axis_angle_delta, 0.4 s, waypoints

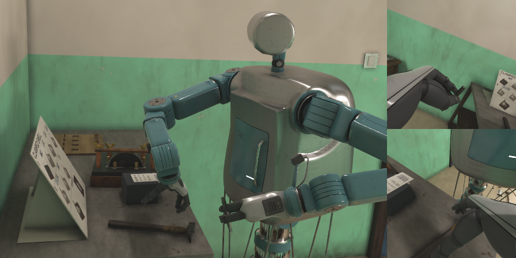R 379 -53 927, 31 -46 -83, -95 -6 -32, 96, tips 15 -13 123, 21 106 124, 4 106 125. L 378 344 1079, 28 -84 -47, -95 -32 1, 2, tips 16 -39 124, 22 -56 126, 4 -56 126. Base. Camera 886 1232 1535, -41 -88 -26, -91 41 6

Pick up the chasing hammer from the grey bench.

right position: -0.9 1.2 -1.7; rotation: 0.21 0.42 0.88 30.4; index: 0.0 0.0 0.0; middle: 0.0 0.0 0.0
left position: 0.0 0.0 0.0; gripper: 0.0; thumb: 0.2 -2.2 -0.9; index: -0.2 1.3 -0.5; middle: 0.1 0.8 -0.4
base: 0.0 0.0 0.0
